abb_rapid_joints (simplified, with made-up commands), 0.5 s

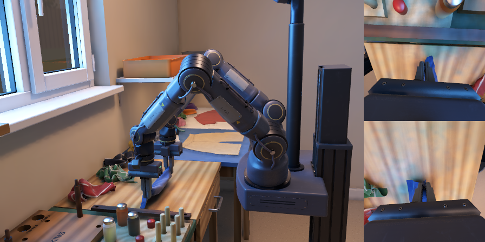R joints -24 53 5 92 -30 49 -37, 460 15 815, 0 0 -100, -100 5 0, 9. L joints 15 38 13 101 -40 48 -69, 472 250 815, 0 0 -100, 100 -5 0, 3. Torso joints 466. Base. Camera 41 1355 1353, 25 -94 -23, -97 -25 -4
T_ROB_R: MoveAbsJ [-24.2,53.4,5.3,91.8,-30.1,48.8,-36.9], v10, fine, tool0;
T_ROB_R: g_MoveTo 9.0;
T_ROB_L: MoveAbsJ [15.0,37.8,13.3,101.0,-39.7,47.8,-68.6], v10, fine, tool0;
T_ROB_L: g_MoveTo 3.2;
Set_torso [466.5];
Set_base [0.0,0.0,0.0];

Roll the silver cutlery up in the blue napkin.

T_ROB_R: MoveAbsJ [-25.9,45.6,2.4,100.1,-27.3,47.3,-26.3], v100, fine, tool0;
T_ROB_R: g_MoveTo 7.0;
T_ROB_L: MoveAbsJ [11.9,39.3,17.3,96.2,-39.9,53.7,-77.0], v100, fine, tool0;
T_ROB_L: g_MoveTo 4.2;
